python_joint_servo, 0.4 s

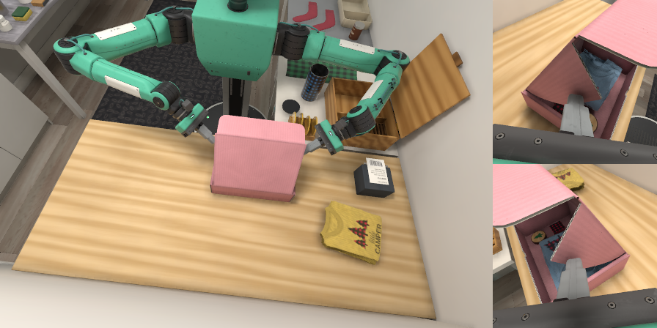R joints 96 46 -91 120 -95 36 12, 562 -10 191, 32 75 -57, 92 -40 0, 0. L joints 101 81 -95 113 128 -49 -44, 561 319 192, 36 -74 -57, -90 -44 1, 0. Torso joints 515. Base. Camera 1003 113 888, -46 1 -89, -11 99 7
right.servo_j([1.679, 0.802, -1.591, 2.087, -1.653, 0.622, 0.212])
right.gripper.move(0.000)
left.servo_j([1.756, 1.414, -1.659, 1.968, 2.239, -0.858, -0.771])
left.gripper.move(0.000)
torso.move(0.515)
base.move(0.000, 0.000, 0.000)

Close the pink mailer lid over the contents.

right.servo_j([1.682, 0.804, -1.598, 2.094, -1.659, 0.619, 0.220])
right.gripper.move(0.004)
left.servo_j([1.755, 1.418, -1.659, 1.973, 2.239, -0.860, -0.771])
left.gripper.move(0.003)
torso.move(0.512)
